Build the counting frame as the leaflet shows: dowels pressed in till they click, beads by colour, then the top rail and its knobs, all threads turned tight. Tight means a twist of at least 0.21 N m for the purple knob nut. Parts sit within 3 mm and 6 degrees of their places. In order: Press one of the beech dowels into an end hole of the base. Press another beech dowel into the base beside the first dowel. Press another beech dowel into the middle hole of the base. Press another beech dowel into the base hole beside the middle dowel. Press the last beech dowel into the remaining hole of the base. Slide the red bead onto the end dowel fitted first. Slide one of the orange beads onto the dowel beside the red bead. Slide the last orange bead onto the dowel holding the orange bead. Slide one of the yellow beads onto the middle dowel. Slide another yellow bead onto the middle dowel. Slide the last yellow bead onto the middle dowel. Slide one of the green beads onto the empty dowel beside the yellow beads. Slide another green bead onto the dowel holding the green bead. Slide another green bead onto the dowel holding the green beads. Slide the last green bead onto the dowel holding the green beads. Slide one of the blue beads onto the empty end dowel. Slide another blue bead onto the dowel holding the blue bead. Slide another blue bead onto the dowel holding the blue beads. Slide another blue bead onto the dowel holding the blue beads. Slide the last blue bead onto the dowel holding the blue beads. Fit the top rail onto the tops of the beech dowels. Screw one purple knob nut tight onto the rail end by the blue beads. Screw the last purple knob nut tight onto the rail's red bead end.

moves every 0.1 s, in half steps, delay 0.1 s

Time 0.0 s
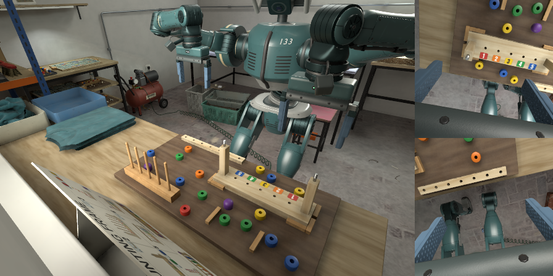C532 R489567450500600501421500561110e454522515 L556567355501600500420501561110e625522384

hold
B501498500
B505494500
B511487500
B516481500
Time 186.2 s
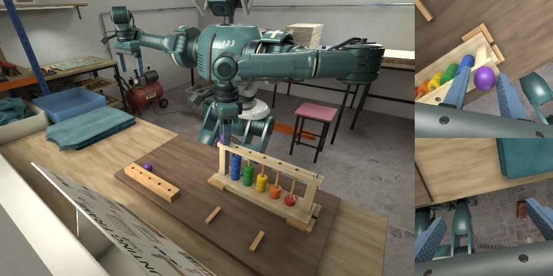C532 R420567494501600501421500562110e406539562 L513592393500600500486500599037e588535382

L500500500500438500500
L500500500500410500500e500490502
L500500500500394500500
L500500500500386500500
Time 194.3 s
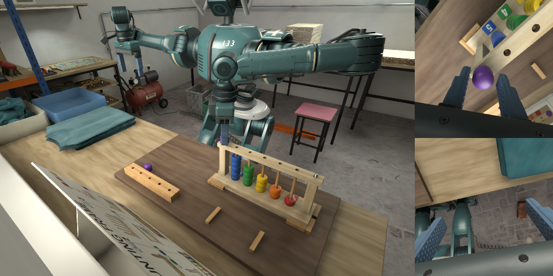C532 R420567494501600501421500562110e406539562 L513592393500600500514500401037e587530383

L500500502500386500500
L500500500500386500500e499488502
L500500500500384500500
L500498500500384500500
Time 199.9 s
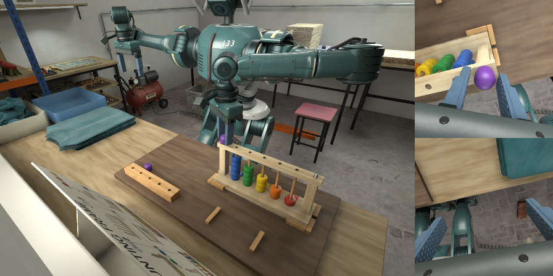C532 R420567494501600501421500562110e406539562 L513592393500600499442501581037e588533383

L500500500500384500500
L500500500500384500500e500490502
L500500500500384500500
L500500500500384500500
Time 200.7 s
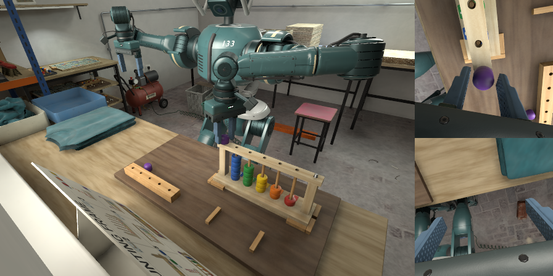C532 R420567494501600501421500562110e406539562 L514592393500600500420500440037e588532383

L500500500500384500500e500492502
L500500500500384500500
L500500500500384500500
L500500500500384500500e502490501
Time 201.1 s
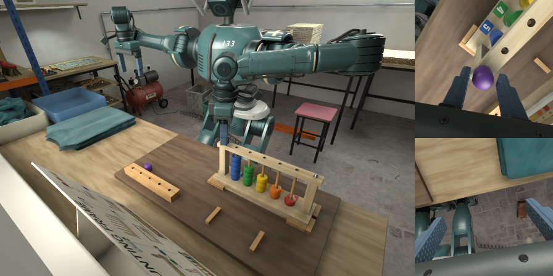C532 R420567494501600501421500562110e406539562 L513592393500600499503499400037e587530383

L500500500500384500500
L500500500500384500500
L500500500500384500500
L500500500500384502500e503490503
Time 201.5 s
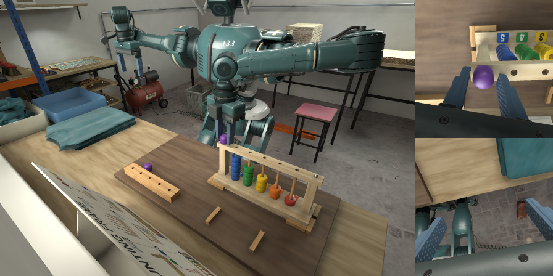C532 R420567494501600501421500562110e406539562 L514592393501600500577499436037e587529384

L500500500500384500500
L500500500500384500500
L500500500500384500500e499490502
L500500500500384500500
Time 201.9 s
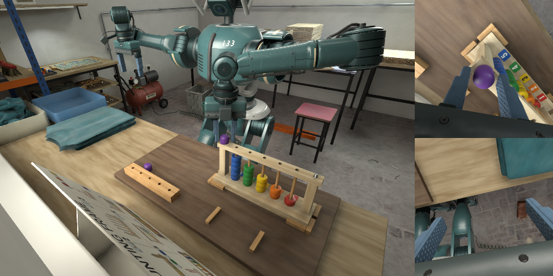C532 R420567494501600501421500562110e406539562 L513592393500600499599500515037e587527384

L500500502500388500500
L500500500500400500500
L500500500500420500479e499490502
L500500500500454500500
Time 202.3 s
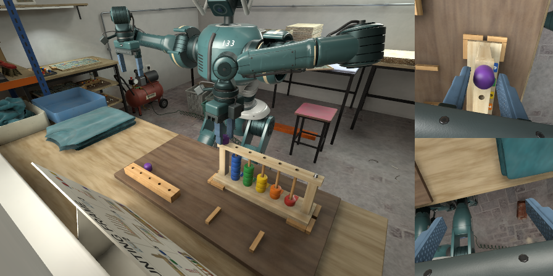C532 R420567494501600501421500562110e406539562 L514592393500600499560501580037e587525384

hold
hold
L500500500502500500500
hold
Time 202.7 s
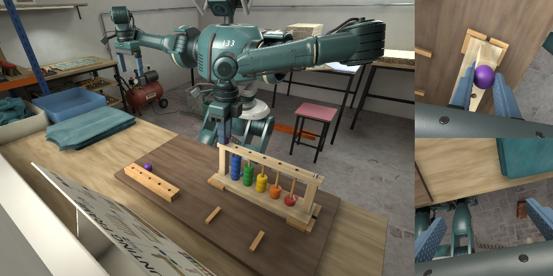C532 R420567494501600501421500562110e406539562 L514592393500600499549501587026e587525385

hold
L500500500500530500500
L500500500500560500500
L500500500500586500500
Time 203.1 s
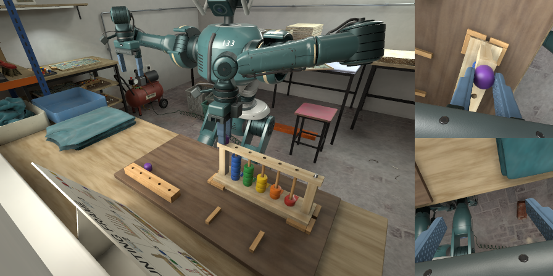C532 R420567494501600501421500562110e406539562 L514592393500600499561501579026e587525384

L500500500500600500500e500502500
L500500500500608500500
L500500500500610498500
L500500500500610498500
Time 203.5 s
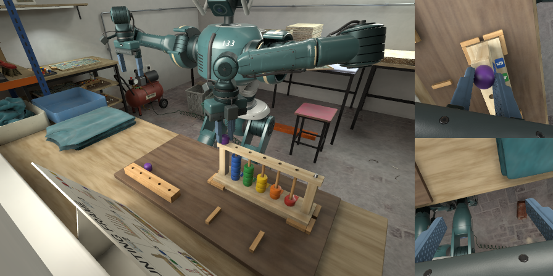C532 R420567494501600501421500562110e406539562 L513592393500600499598500518026e587527384

L500500500500610498500
L500500500500610498500e500504498
L500500500500610498500
L500500500500610498500
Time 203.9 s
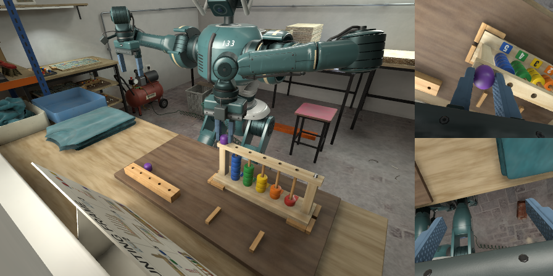C532 R420567494501600501421500562110e406539562 L513592394500600500587500450026e588529384

L500498500498610500500e500500500
L501498498498608500500
L501498498498604500500
L500498498498580499500
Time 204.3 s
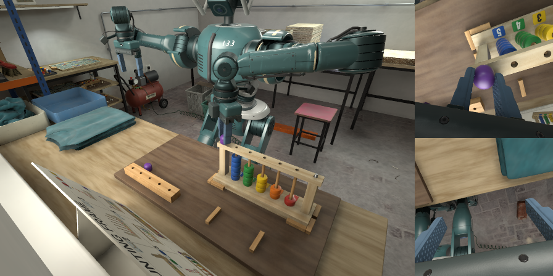C532 R420567494501600501421500562110e406539562 L513592394500600500515500401026e588530383

L500500498498554499500
L500498498498540500500
L501498498498536500500
L501498498498536500500
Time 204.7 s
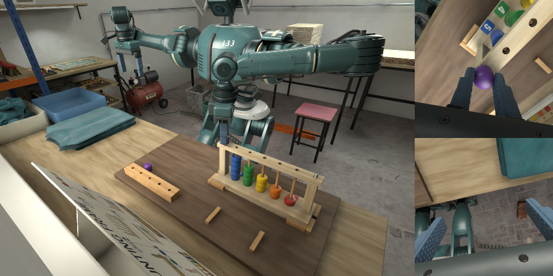C532 R420567494501600501421500562110e406539562 L513592394500600500475500403026e587531383

L501498498498540500500
L500500498498564500500e498498500
L500500498498590500500
L501498498498592500500
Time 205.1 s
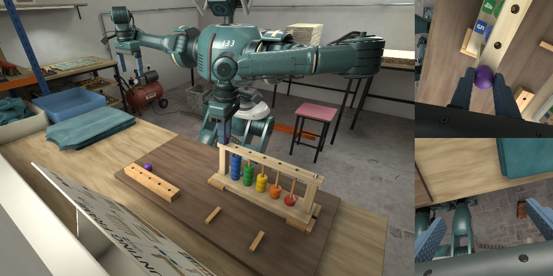C532 R420567494501600501421500562110e406539562 L513592394501600500439500421026e587531383

L501498498498576500500
L500498498498556500500e502500500
L500500498498540500500
L500500498498532500500
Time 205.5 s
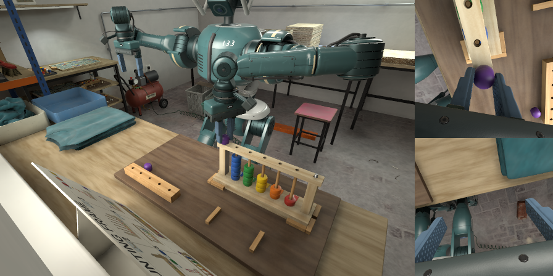C532 R420567494501600501421500562110e406539562 L513592394501600500408501461026e587532383

L500498498498530500500
L500498498499530502500
L500498498499530502500
L500498498500530502500
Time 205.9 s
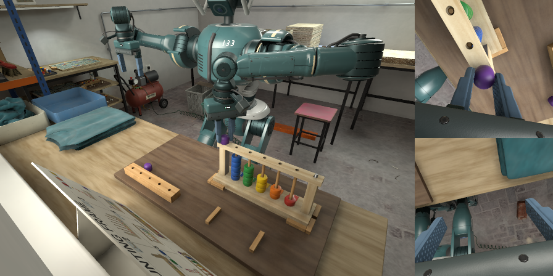C532 R420567494501600501421500562110e406539562 L513592394501600500402501482026e587533383

L500498498500530502500e500498502
L500498498498530500500
L500498498498530500500
L500498498499530502500
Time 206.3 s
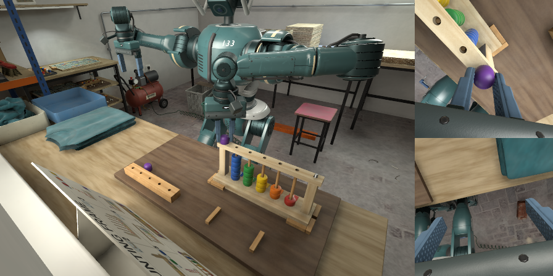C532 R420567494501600501421500562110e406539562 L513592394501600500400501505026e587533383

L500498498500530502500
L500500498500530502500
L500500498498530500500
L500500498499530502500
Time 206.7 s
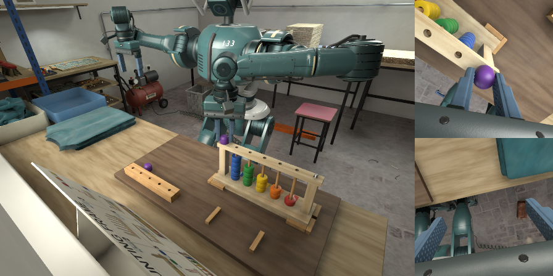C532 R420567494501600501421500562110e406539562 L513592394501600500403501524026e587533383

L500500498500530502500e500496502
L500500500500530500500
L500500500500530500500
L500498500500530500500
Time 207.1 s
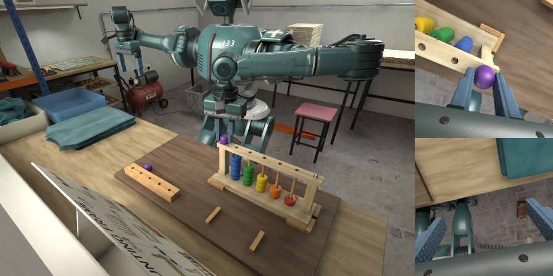C532 R420567494501600501421500562110e406539562 L513592394501600499412501548026e587533383

L501498498500530500500
L502498500500530500500
L500498500500530500500
L500500500500532500500
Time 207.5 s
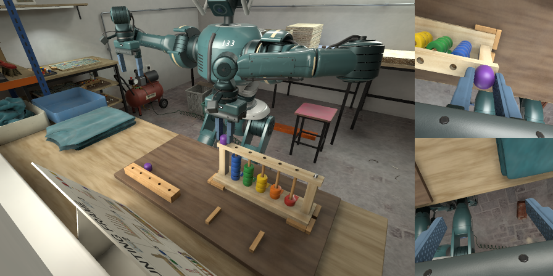C532 R420567494501600501421500562110e406539562 L513592393500600500425500566026e588534383

L500500500500532500500
L500498500500530500500
L500498500500530500500
L500498500500530500500
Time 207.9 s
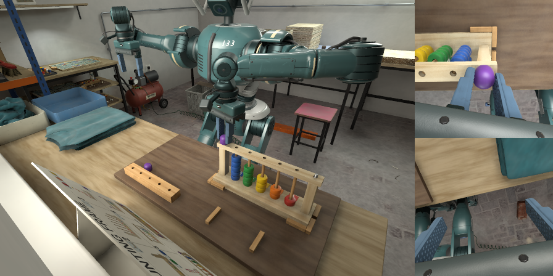C532 R420567494501600501421500562110e406539562 L513592393500600500442500581026e588534382

L500498500500530500500e502492501
L500498500500530500500
L500498500500530500500
L500498500500530500500
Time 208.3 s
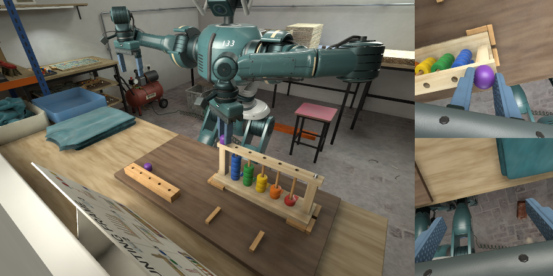C532 R420567494501600501421500562110e406539562 L513592393500600500461500592026e588534383

L500498500500528500500
L500498500500518500500
hold
hold
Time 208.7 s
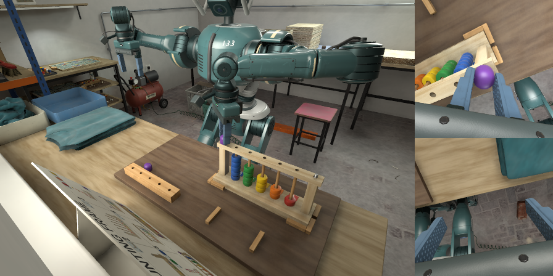C532 R420567494501600501421500562110e406539562 L513592393500600500477500597026e588534383

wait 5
L500496500500500500511
hold
hold
hold
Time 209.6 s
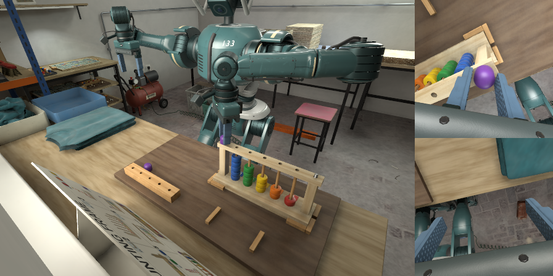C532 R420567494501600501421500562110e406539562 L513592393500600500477500597037e588534383

L500502500500484500500
L500502500500456500500
L500500500500426500500
L500500500500404500500e496494501
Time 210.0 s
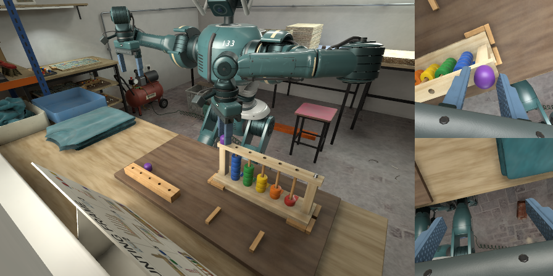C532 R420567494501600501421500562110e406539562 L513592393500600500457500590037e588534383

L500500500500392500500
L500500500500388500500
L500500500500388500500e502490501
L500500500500388500500
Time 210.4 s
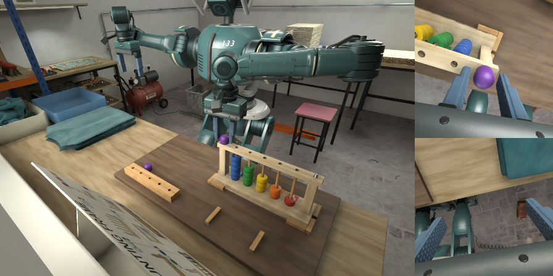C532 R420567494501600501421500562110e406539562 L513592393500600499406501533037e587533383

L500500500500388500500
L500500500500388502500
L500500500500388502500e500494502
L500500500500388500500
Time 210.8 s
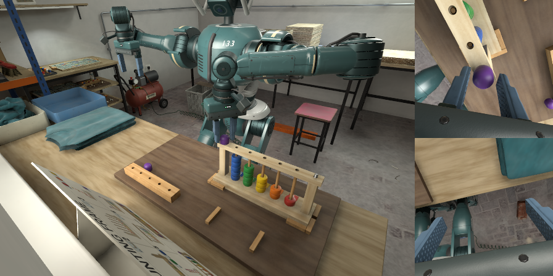C532 R420567494501600501421500562110e406539562 L513592393500600499411500454037e588532383

L500500500500388500500
L500500500500388500500e500490502
L500500500500396502500
L500500500500412502500
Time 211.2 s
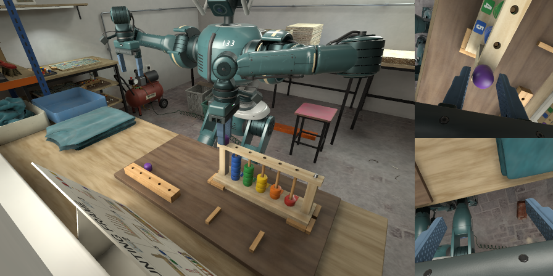C532 R420567494501600501421500562110e406539562 L513592393500600499473499404037e587530383

L500500500500440500479
L500500500500472500500
L500500500500492500500
hold
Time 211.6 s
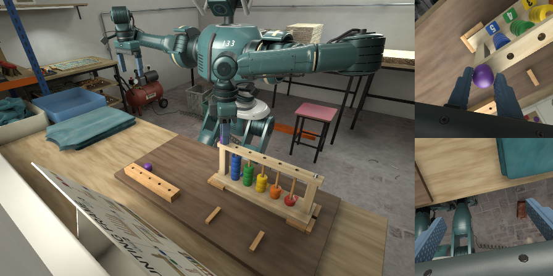C532 R420567494501600501421500562110e406539562 L513592394500600499509499400027e587530383

hold
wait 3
L500500500500526500500
L500500500500552500500e500498500
L500500500500574500500
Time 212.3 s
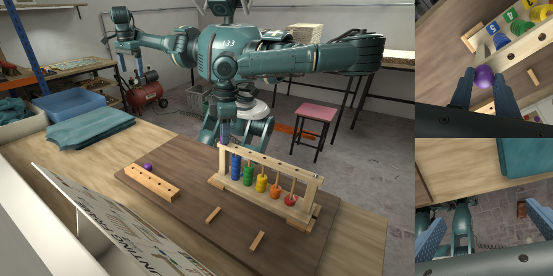C532 R420567494501600501421500562110e406539562 L513592394500600499497499400027e588530383

L500500500500586498500
L500500498500580498500
L500500498500566500500
L500500498500550500500e502496501
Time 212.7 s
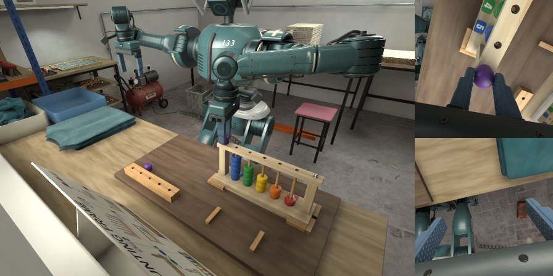C532 R420567494501600501421500562110e406539562 L513592394500600499448500414027e587531383

L502500500500538500500
L500500500500532500500
L500500500500530500500
L500500498500530500500
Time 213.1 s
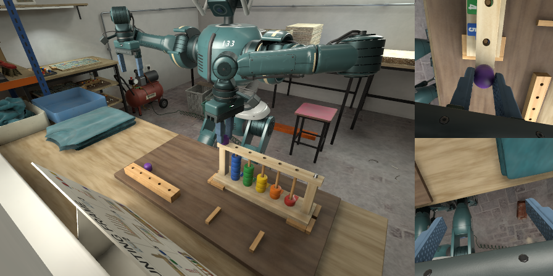C532 R420567494501600501421500562110e406539562 L513592394500600500423500437027e587531383

L500500498500530500500
L500500498500528500500
L502500500500528500500
L502500500498530500500
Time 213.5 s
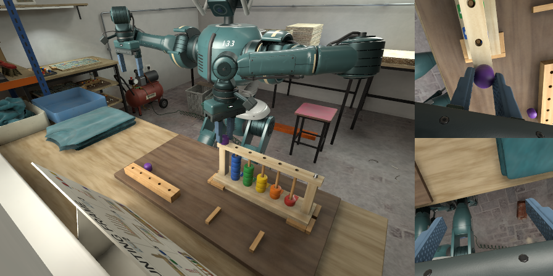C532 R420567494501600501421500562110e406539562 L513592394500600500412500453027e587532383

L500500500498530500500
L500500498500530498500
L500500498500530498500
L500500498500530500500
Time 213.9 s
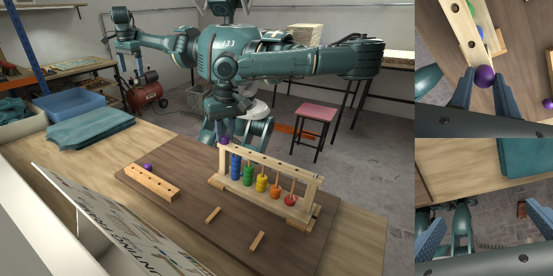C532 R420567494501600501421500562110e406539562 L513592394500600500403500476027e587533383

L502500500498530500500
L500500500498530500500e498496500
L500500498500530500500
L500500498500530500500
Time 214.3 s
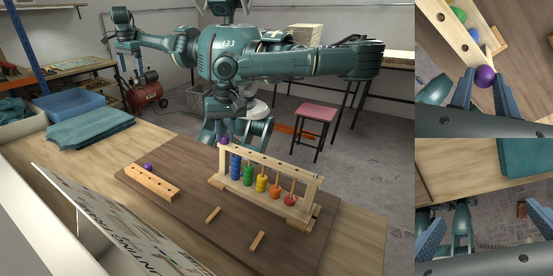C532 R420567494501600501421500562110e406539562 L513592394500600500400500498027e588532383

L500500498500530500500
L500500500500530500500
L500500498500528500500
L500500500498528500500
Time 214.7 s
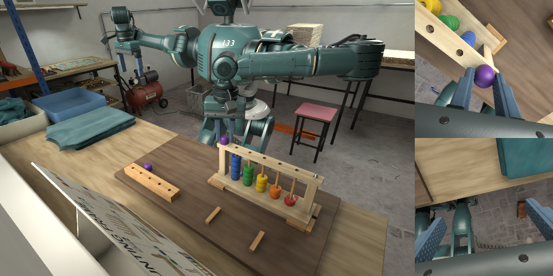C532 R420567494501600501421500562110e406539562 L513592394500600500402500520027e588533383

L500500500498530500500
L500500500500530500500
L500500498500530498500e500494500
L500500498500530498500
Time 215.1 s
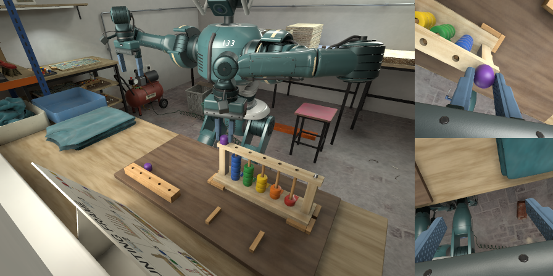C532 R420567494501600501421500562110e406539562 L513592394500600500408500538027e588534383

L500500500500530500500
L500500500498530500500
L500500500498530499500
L500500498500530498500
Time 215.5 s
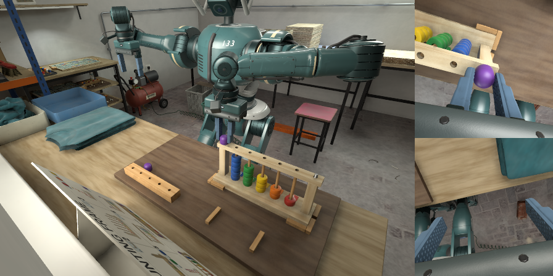C532 R420567494501600501421500562110e406539562 L513592394500600500418500558027e588533383

L500500498500530498500
L500500500498530500500
L500500500498530500500
L500500498498530499500
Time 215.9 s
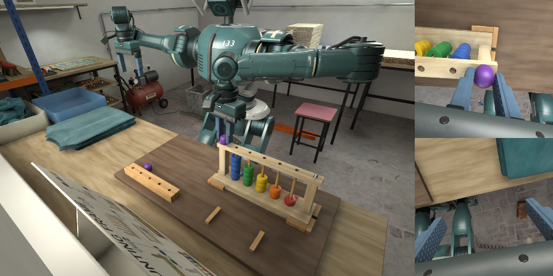C532 R420567494501600501421500562110e406539562 L513592394500600500435500576027e588534383

L500498498500528498500
L500498498498528500500e496496501
L500500500498530500500
L500500498498530500500
